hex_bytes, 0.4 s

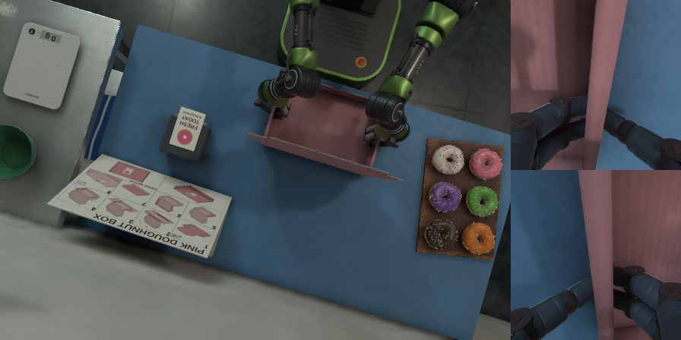R 53 1354 225, 0 97 -26, 96 -8 -28, 3, tips 0 -8 141, 12 12 143, -12 12 144. L 366 1354 129, -15 97 -21, 96 8 -28, 3, tips 0 11 141, 12 -9 143, -12 -10 143. Base. Camera 1377, 0 100 3, 100 0 0

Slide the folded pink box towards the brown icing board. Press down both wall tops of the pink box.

8007EE7F37F4807809FFF8008008008008008008008008008047EC7FA7F67FF803FFF8008008008008008008008008008B1A367F6
